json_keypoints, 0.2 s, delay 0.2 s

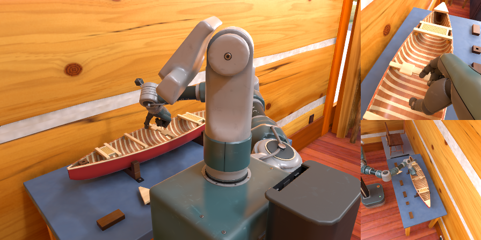R 694 -308 165, 50 13 -85, 0 -99 -15, 29, tips 15 16 124, 15 77 126, 6 44 74, -10 40 66, -21 39 60. Base. Camera -201 312 650, 70 -60 -40, -66 -75 -3
{"arm": {"points": [633.8, -323.2, 267.7, 694.3, -283.1, 168.9, 694.1, -332.0, 161.4], "thumb": [15.1, 16.2, 124.3], "index": [15.2, 77.3, 125.6], "middle": [6.2, 44.0, 74.3], "ring": [-10.1, 40.1, 66.1], "little": [-21.1, 38.9, 59.5]}, "base": [0.0, 0.0, 0.000]}

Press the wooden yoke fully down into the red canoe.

{"arm": {"points": [617.1, -361.2, 249.0, 676.5, -318.9, 150.6, 676.5, -367.2, 142.1], "thumb": [15.2, 16.0, 124.3], "middle": [6.4, 43.7, 73.9], "ring": [-10.1, 40.1, 66.0], "little": [-20.7, 39.0, 59.6]}, "base": [0.1, 0.1, 0.001]}
